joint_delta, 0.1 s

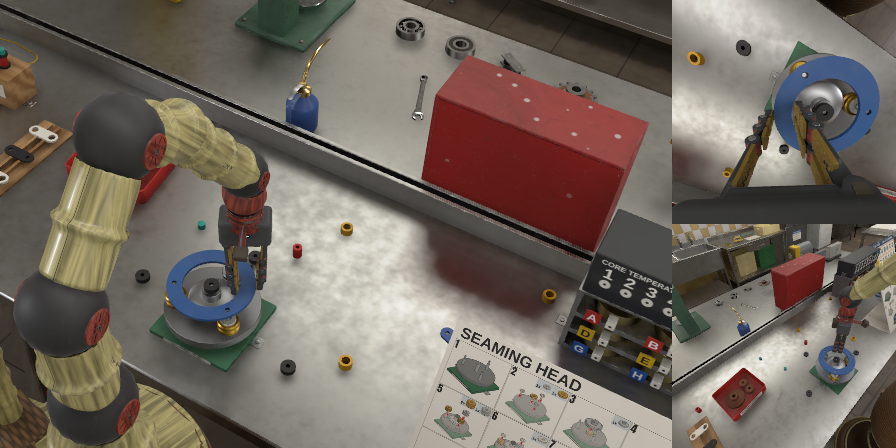R joints -17 -3 35 110 0 38 -27, 445 125 131, 0 0 -100, -69 72 0, 33. Torso joints 268. Base. Camera -287 -689 1467, 52 44 -73, 68 -73 5

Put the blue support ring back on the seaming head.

R502502502500504496496491 B500500500
